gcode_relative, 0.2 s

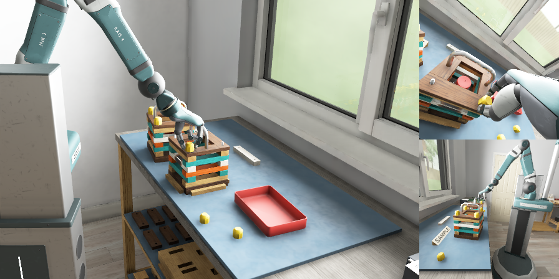R 172 -426 175, 6 -1 -100, 14 -99 2, 10, tips 17 28 124, 16 63 124, 7 44 68. Base. Camera -1079 -396 714, 92 -7 -38, -6 -100 3

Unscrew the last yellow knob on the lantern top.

G91 G1 X1.6 Y0.8 Z-0.3 A-2.9 B14.2 C19.9 S0.0
M100 (thumb) -1.3 -18.3 7.4
M100 (index) -3.3 16.0 7.0
M100 (middle) 0.1 -0.2 2.4
